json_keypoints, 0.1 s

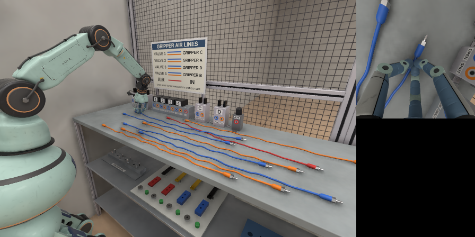R 597 154 17, 8 34 -94, 100 -8 5, 0, tips 0 -14 147, 6 1 149, -4 1 148. Base. Camera -127 -748 366, 74 58 -34, 61 -79 -2
{"arm": {"points": [587.9, 112.8, 129.1, 586.9, 154.5, 16.1, 606.8, 152.8, 17.1], "thumb": [0.0, -13.9, 147.0], "index": [6.0, 1.4, 149.0], "middle": [-3.5, 0.9, 147.6]}, "base": [0.0, 0.0, 0.000]}

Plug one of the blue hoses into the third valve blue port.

{"arm": {"points": [588.2, 113.9, 137.2, 565.6, 157.3, 23.1, 629.1, 152.1, 26.3], "thumb": [0.0, 14.1, 129.0], "index": [-32.8, -18.3, 112.2], "middle": [32.2, -18.4, 113.8]}, "base": [-0.1, -0.1, 0.000]}
